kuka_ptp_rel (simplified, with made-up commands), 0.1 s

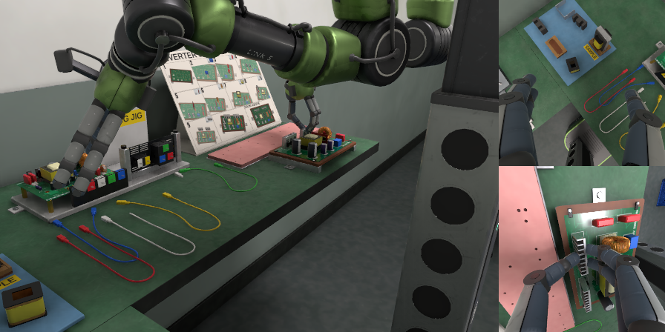R joints 16 -10 100 6 -66 163, 382 -311 65, -28 -1 -96, -96 1 28, 6, tips 0 -11 144, 12 12 146, -12 13 146. L joints 70 -21 127 45 -95 64, 279 490 214, 30 40 -87, 73 -68 -6, 126, tips 0 75 145, 12 -74 147, -12 -74 147. Torso joints 838. Base. Camera -211 775 418, 55 -75 -37, -80 -60 1

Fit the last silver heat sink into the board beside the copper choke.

R: PTP_REL {A1 0.01, A2 -0.02, A3 0.07, A4 0.00, A5 -0.05, A6 0.00}
R: GRIP(0.0)
L: PTP_REL {A1 0.02, A2 0.00, A3 0.05, A4 0.01, A5 -0.05, A6 0.02}
